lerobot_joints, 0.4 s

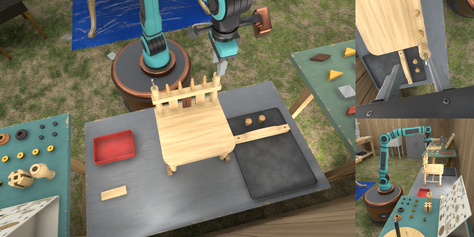R joints 52 7 80 0 92 -75, 475 -526 449, 1 0 -100, -40 92 0, 46. Base. Camera 460 -1000 970, -13 45 -88, 98 18 -6
{"j1.pos": 52.0, "j2.pos": 7.2, "j3.pos": 80.1, "j4.pos": 0.4, "j5.pos": 92.3, "j6.pos": -75.4, "grip.pos": 42, "forward.pos": 0.0, "left.pos": 0.0, "turn_left.pos": 0.0}

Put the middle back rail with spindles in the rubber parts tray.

{"j1.pos": 59.7, "j2.pos": 3.6, "j3.pos": 84.4, "j4.pos": 0.1, "j5.pos": 91.8, "j6.pos": -83.1, "grip.pos": 42, "forward.pos": 0.0, "left.pos": 0.0, "turn_left.pos": 0.0}
